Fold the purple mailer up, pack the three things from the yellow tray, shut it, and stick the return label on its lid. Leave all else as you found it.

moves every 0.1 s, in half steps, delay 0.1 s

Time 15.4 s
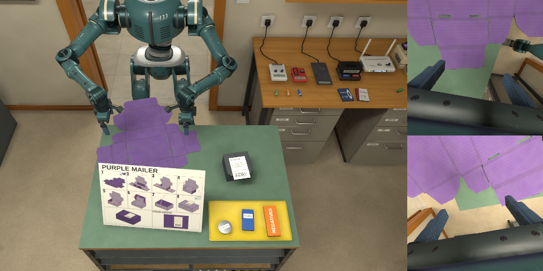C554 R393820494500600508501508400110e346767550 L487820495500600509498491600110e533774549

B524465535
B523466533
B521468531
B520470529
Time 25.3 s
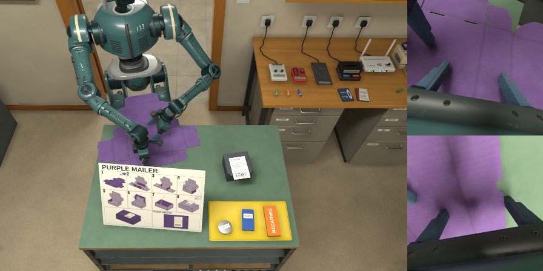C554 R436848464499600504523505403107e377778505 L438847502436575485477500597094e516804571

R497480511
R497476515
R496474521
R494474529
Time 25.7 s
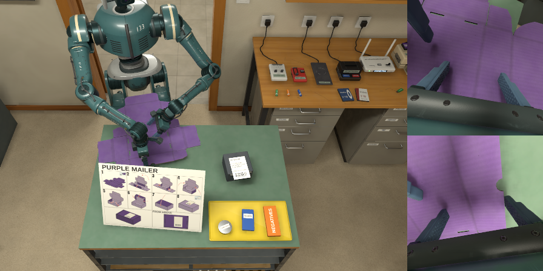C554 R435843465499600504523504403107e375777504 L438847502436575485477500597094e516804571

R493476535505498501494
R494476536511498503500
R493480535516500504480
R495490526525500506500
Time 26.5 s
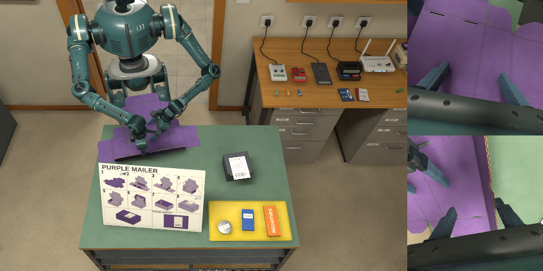C554 R434830471496598518523519404071e374772503 L438847502436576485477500597094e516804571

R489538548525500506488 L502526499501498497500
R490550546
R492558537
R493564527
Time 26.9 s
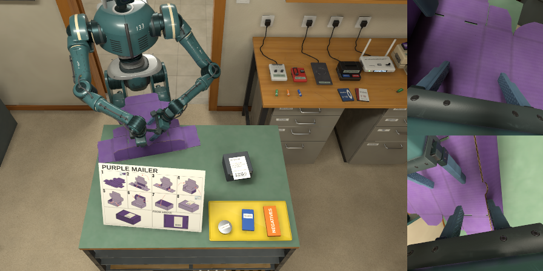C554 R432831480493595531522532408047e374774503 L438847502436575485477500597094e516804571

R494540522504500500497
R495528515
hold
hold
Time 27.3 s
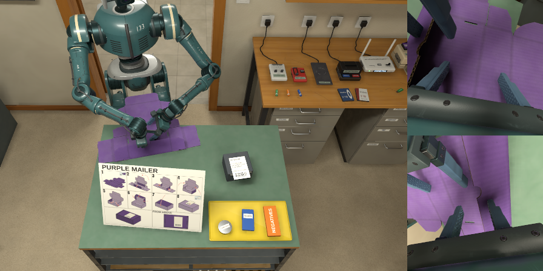C554 R431838483493595531522531408047e371779504 L438847502436575485477500597094e516804571

hold
hold
hold
L502522499
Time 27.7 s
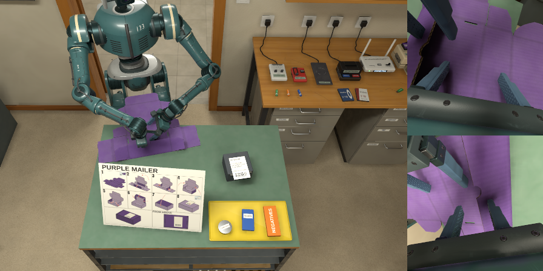C554 R431839483493595531522532408047e371779504 L438847502436575485477500597094e516804571

L502502499
L505480504505496497500
L514456527518490510500
L522446552529482522500
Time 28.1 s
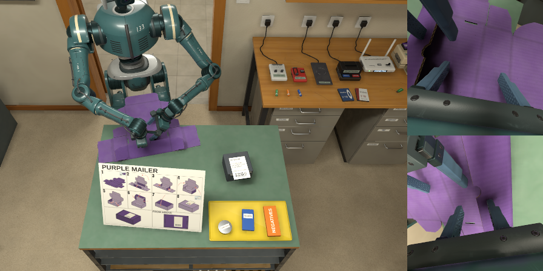C554 R431839483493595532522533408046e371780504 L438845503437576486476498597094e517804571

L527450565538480529500
L527454570540480532500
L528456572541478534500
L528456572541478534497
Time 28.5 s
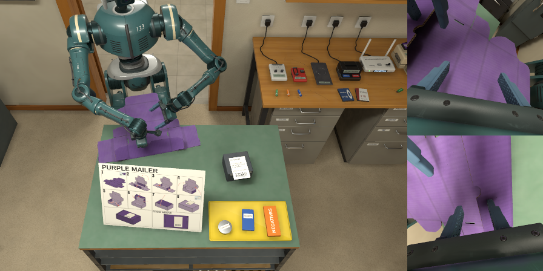C554 R431839483493595532522533408046e371779504 L444834516424565493466469589094e525801582

L529460569541480534500e536468574
L530468566541480534492
L535482563541480534500
L538496561541480534489
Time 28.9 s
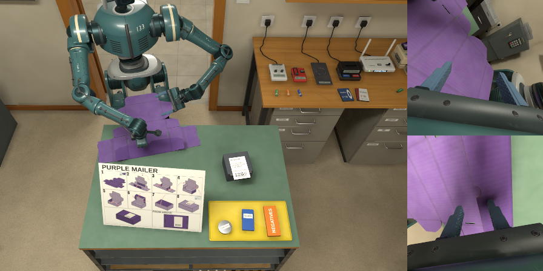C554 R431839484493595532522533408046e371779504 L450825531411546496464436568084e533794599

L541512557540478532500
L543524554540478532485
L545530552541480534500
L547534551541480534483
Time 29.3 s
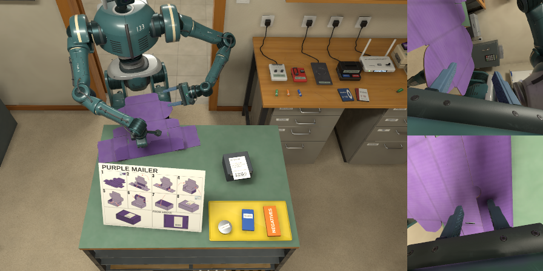C554 R431839484493595532522533408046e371779504 L459827544403525491474412539064e536787614

L544540551538478533500e485504549
L535546547537480532492e467530554
L501562530528486523500e446566543
L467574508517492513497e440580517
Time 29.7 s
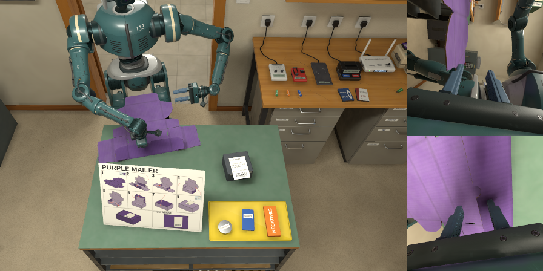C554 R431839484493594532522533408046e371779504 L468835556402505480494401508044e533788625

L444560491509498507500
L434540483503500501494
L433520481
L437508484500500500493
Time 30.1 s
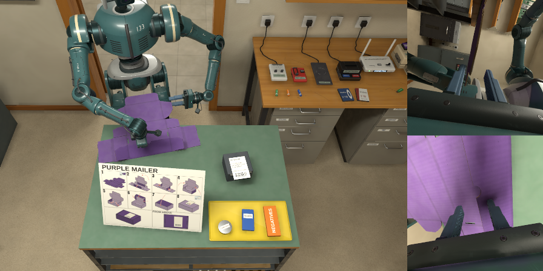C554 R431839484493594532522533408046e371779504 L458848556403500476500400500035e522802627

L441500486
L449500488500500500486
L470500492
hold
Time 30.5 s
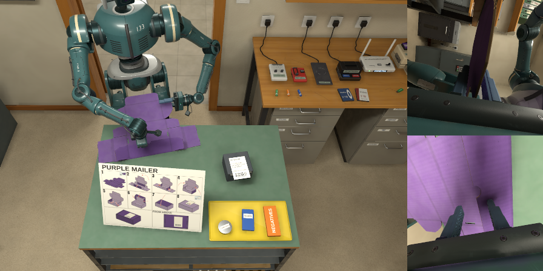C554 R431839484493594532522533408046e371779504 L445849553403499476501400500019e517808625

hold
L502500499501500497486
hold
L499500498500500500500
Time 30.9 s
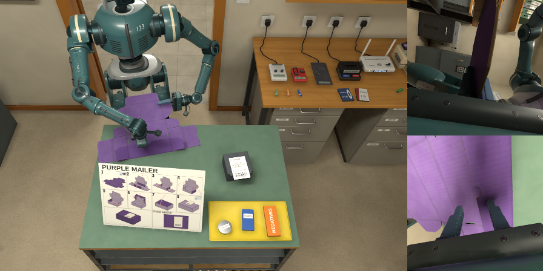C554 R431839484493594532522533408046e371779504 L444849552403500476500400500005e517808625

hold
L499494498503500501500
L501460495519500505500e526478496
L503424489537500511500e545458494
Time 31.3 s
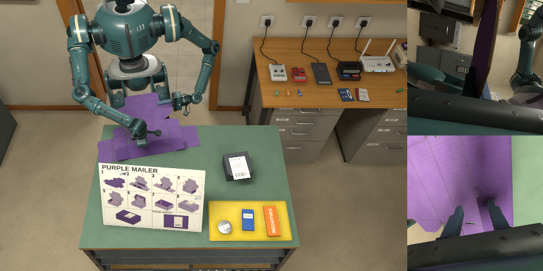C554 R431839484493594532522533408046e371779504 L444848552403501476499400499002e517808625

L506406478542502512500
L508406470542502512500
L509412460543502514500
L512420453546500515500
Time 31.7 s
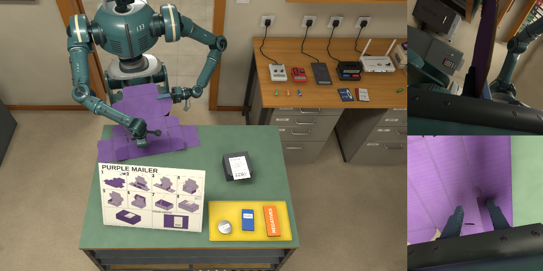C554 R431839483493595532522532408046e371779504 L445831549403502476507406467003e527798622

L512426446546500515500e516488468
L512434442545502513500e507502468
L513442439545502513500e501510462
L514452436546500515500
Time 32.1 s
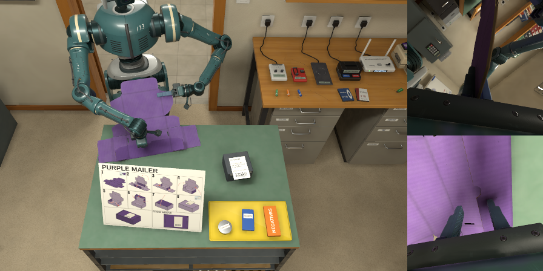C554 R431839483493595532522532408046e371779504 L448816538403502476515426434003e532794615

L516460433546500515500
L517464430546500515500e493516448
L516472428546500515500e489520446
L516480425546500515500
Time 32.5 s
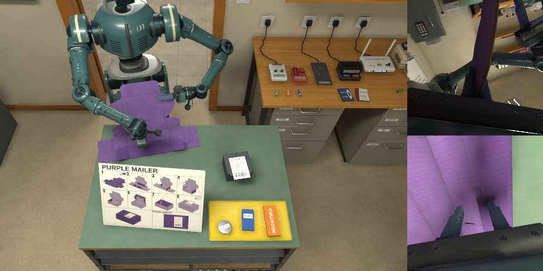C554 R431839484493595532522533408046e371779504 L451808525403502477520458412003e533795605

L518486424546498515500
L517494430543498514500e479520449
L511498456527498510500e481522472
L504500484e489514493
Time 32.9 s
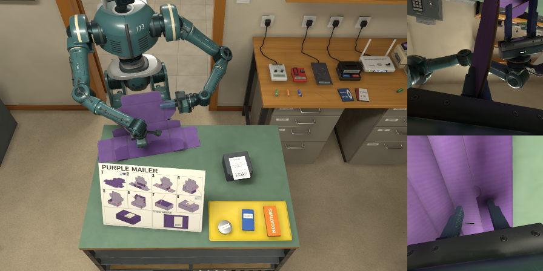C554 R431839484493594532522533408046e371779505 L454804510403502477522495403003e531797592

Le495506503
hold
L501502497
L501504497
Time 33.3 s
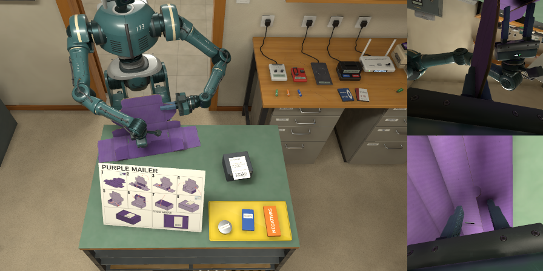C554 R431839484493594532522533408046e371779505 L455804508403502477523499403002e530797591

L501506497
L501508497
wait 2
R499502498 L501512497
R500492488504498502503 L501516497
R504480472498498501500 L501518497
R510470457493500500504
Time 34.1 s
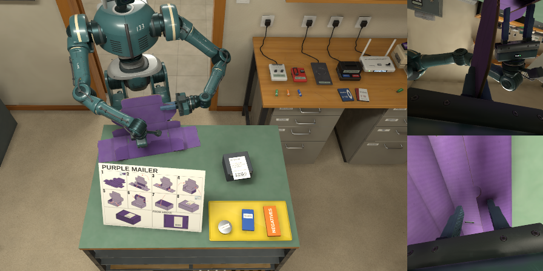C554 R431838483492594533523534409046e372779505 L455804508403502477523499403002e530798591

R512468442484500496500
R508472430474500492496e500470488
R480474423474502487500e462474483
R452474422479502484500
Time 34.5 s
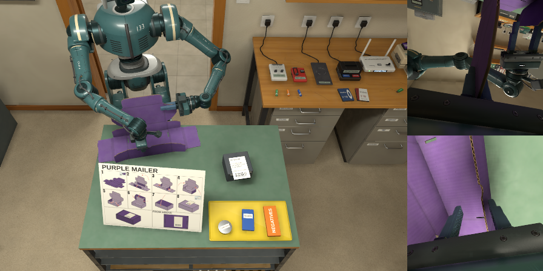C554 R433832471495598521523522405046e375773503 L455804507403501477523499403002e530798591

R434480423485502483500
R430490425487500482500
R431512434488500484500
R435532445490502487497
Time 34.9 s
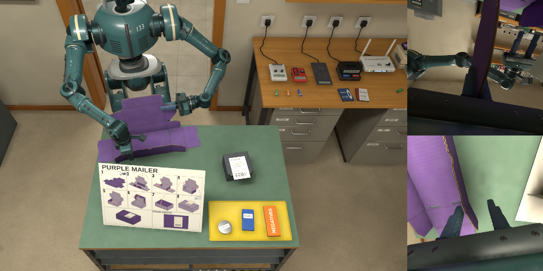C554 R420828455508599508524506403046e360771500 L455804507403501477523499403002e530798591

R447552466494502494500
R461562488
R473542518
R482514541e446512511
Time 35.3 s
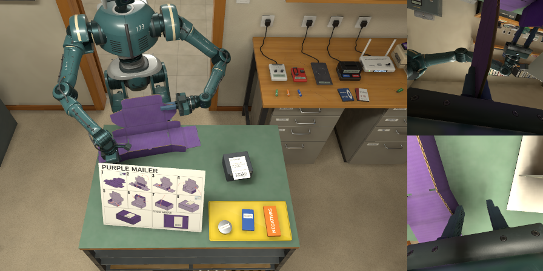C554 R409837448514599504523500403043e352776502 L455804507403501477523499403002e530798591

R494502552e448504510
R506502554500500500507e463504508
R524500549
R539500542502500499509
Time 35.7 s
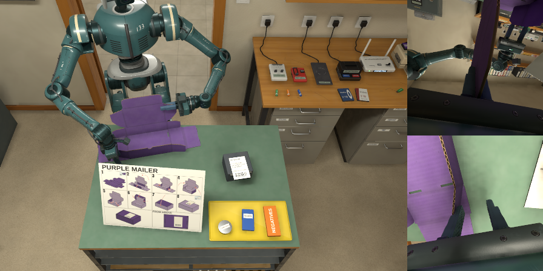C554 R407839458513599502523499403044e341777504 L455804507403501477523499403002e530798591

R546500535
R548500527503500501486
R550502514
R549502504500500500472
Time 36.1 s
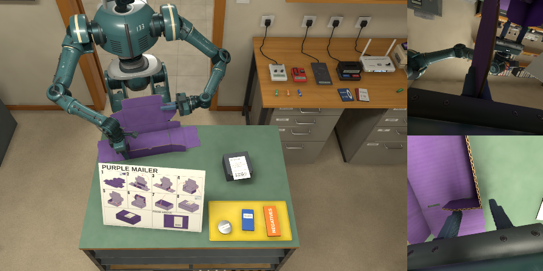C554 R416838466513599503523500403051e345779504 L455804507403501477523499403002e530798591

R537502497
R527502491502500499478
R520502491
R515502494
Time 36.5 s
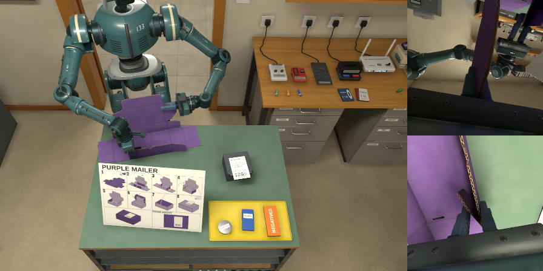C554 R424839466513599503523500403016e352779503 L455804507403501476524499403002e530798591

hold
hold
R501502497500500500495
hold
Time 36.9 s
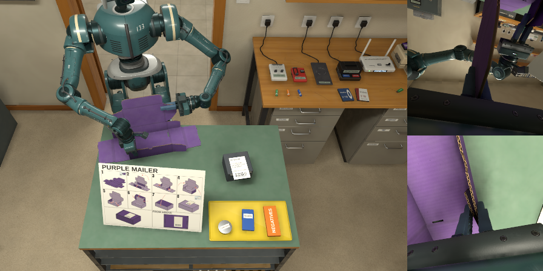C554 R425839466513599504523500403012e354779503 L455804507403501476524499403002e530798591

R502502499
R502502499500500500500
R502502499500500500511
R500502500
R496502500500500500525
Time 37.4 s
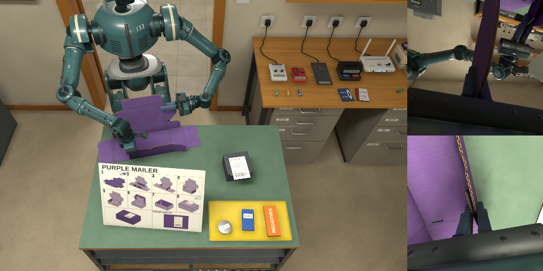C554 R425839466513599503524500403014e354779503 L455804507403501476524499403002e530798591

R489502502
R483502503500500500522
R473500502
R464500498500500500511
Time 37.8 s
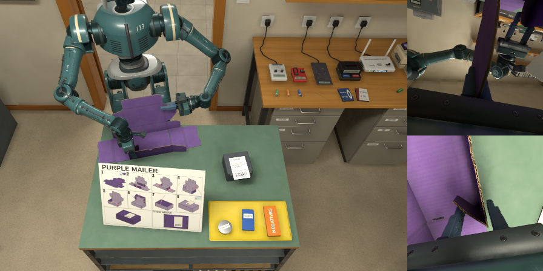C554 R423839467514599503524500403048e352779503 L455804507403501476524499403002e530798591

R451502487
R446502479
R462502483
hold
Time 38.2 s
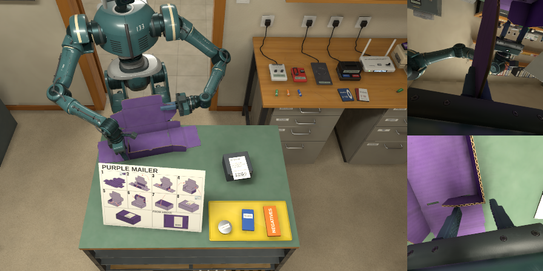C554 R412838464514599503524499403055e343779504 L455804507403501476524499403002e530798591

hold
hold
hold
hold
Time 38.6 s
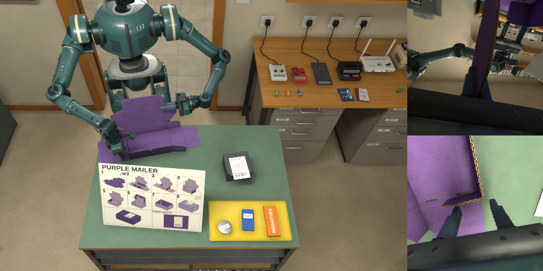C554 R412838464514599503524500403055e342779504 L455804507403501476524499403002e530798591

R481500511500486484491e452502512
R460498526498472469481e406508530
R448496533497466463500e394512544
R450496534496466461484e404512550
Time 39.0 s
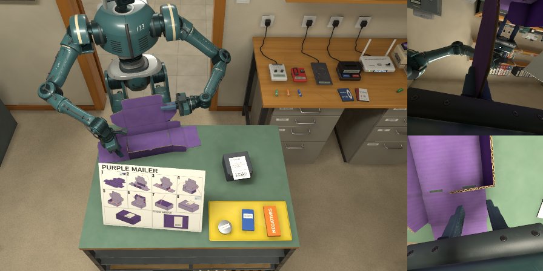C554 R406838468528596504536494407038e333780507 L455804507403501476524499403002e530798591

R452496537497466460500 L500518500
R450496546498468462488
R453496558498476464500
R458496574500484468490
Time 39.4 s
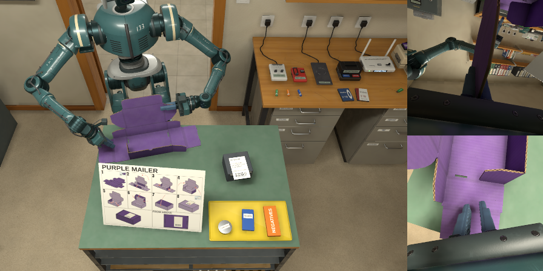C554 R395837477553584511553478418015e313782519 L455804507403501476524499403002e530798591

R463496582502490471500
R470500583504494475494
R493506571503496482500
R521512555504496486500
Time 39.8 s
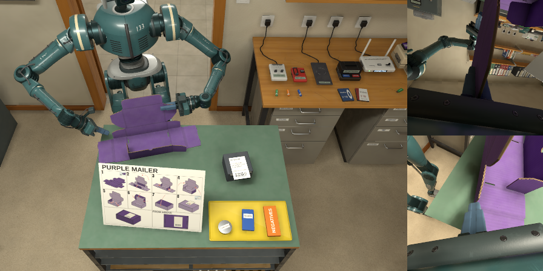C554 R388836495568572516552467421000e297780534 L455804507403501476524499403002e530798591

R546516535e509514495
R556518516
R538512482494494501500
R512506453489488502500
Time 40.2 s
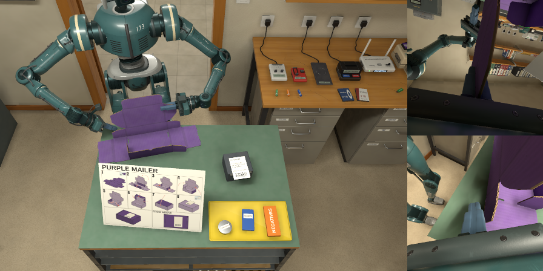C554 R397839502571568517553465422000e298782535 L455804507403501476524499403002e530798591

R509502444488476507500
R520502447490464511500
R532502456500456516500
R538502466512454521500
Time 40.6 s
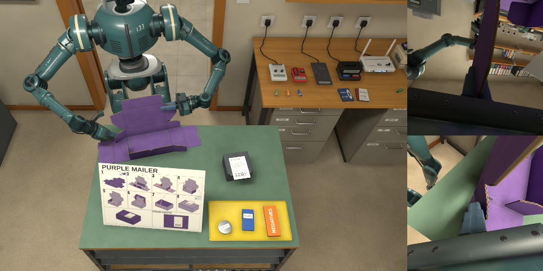C554 R400839491562573527570463438000e308786526 L455804507403501476524499403003e530798592

R542502477518454527500
R546502487517456532500
R548502499513462539500
R547502509510470545500
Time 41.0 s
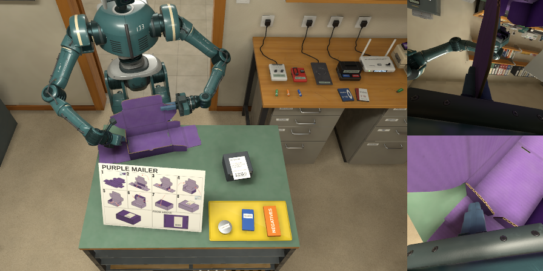C554 R409839487533578553592487463000e334786510 L455804507403501475525498403003e530798592

R544502520504476551500e621468473
R541502529498482552500
R530502536495490535500
R520504537497496515500
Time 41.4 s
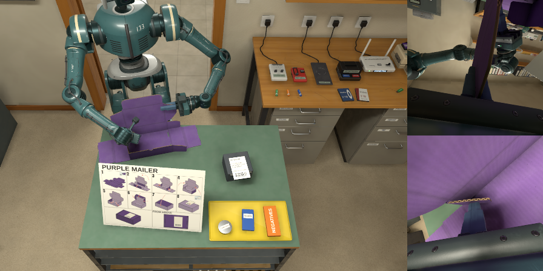C554 R419839492494582557595521479000e360780503 L455804507403501476524498403002e530798591

R509504527
hold
R498500485
R488500463501502495500
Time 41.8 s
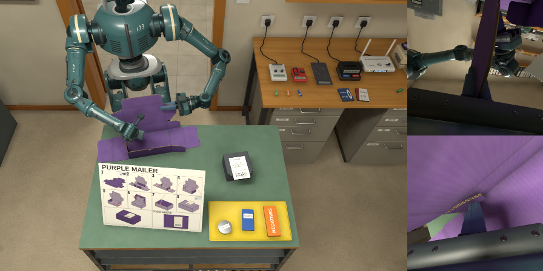C554 R420839496491582557595525480000e362781504 L455804507403501477523499403002e530798591

R475502457504508475500
R465502460504516456500
R458502472499520447500
R457502481491524450500
